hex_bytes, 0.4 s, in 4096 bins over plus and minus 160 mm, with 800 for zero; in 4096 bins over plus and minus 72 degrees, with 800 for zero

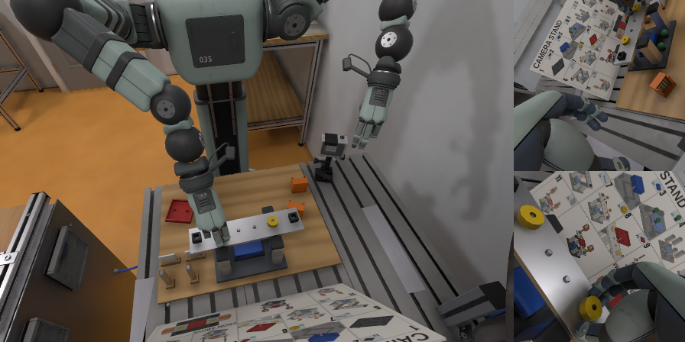R -85 501 268, -1 100 1, 39 1 -92, 26, tips 12 20 104, 20 59 105, 5 58 105, -8 34 49. L 242 410 468, 1 100 0, 33 0 94, 44, tips 13 -11 104, 20 -68 105, 5 -68 105, -8 -34 55. Base. Camera 635, 0 75 66, 100 0 0

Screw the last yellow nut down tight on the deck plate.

80080A7ED7FE80425FA708008008008008008008008008008007FB844800800800800800800727800800800800800800800800800800800800800800800
